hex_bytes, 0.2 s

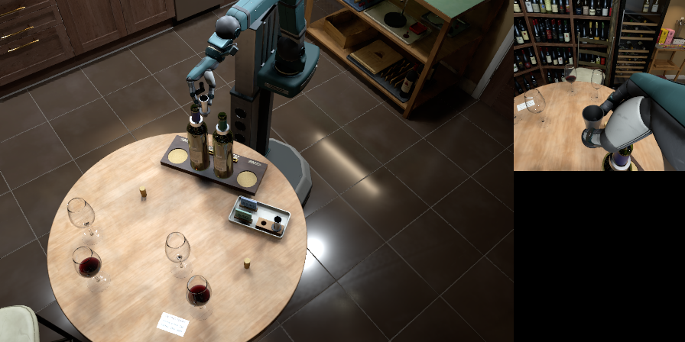R -120 1048 1007, 17 79 -58, -96 1 -28, 6, tips 16 32 124, 16 62 125, 6 45 63. Base. Camera 1451, 4 81 58, 100 -4 0

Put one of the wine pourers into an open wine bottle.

6FD8A36B778F8128A4FFF800800800800800800800800800800800800
